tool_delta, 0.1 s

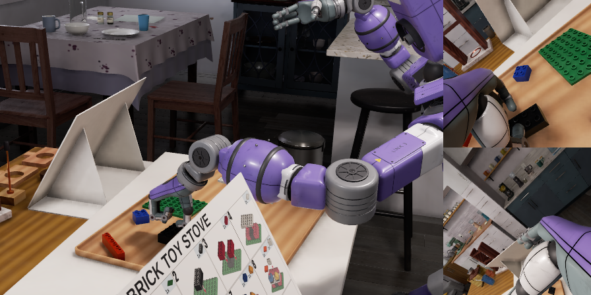R 207 264 1832, -53 21 -82, -82 12 56, 96, tips 15 -12 123, 21 106 124, 4 106 125, -13 107 122. L -91 646 1303, 1 100 0, 88 -1 -48, 12, tips 17 -28 106, 18 -66 107, 6 -43 74, -10 -40 66. Base. Camera 680, 1 33 94, 100 -3 0

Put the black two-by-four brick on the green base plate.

R500500500 L501500502500500500500t500500500i500500500m500500501r500500501 B500500500
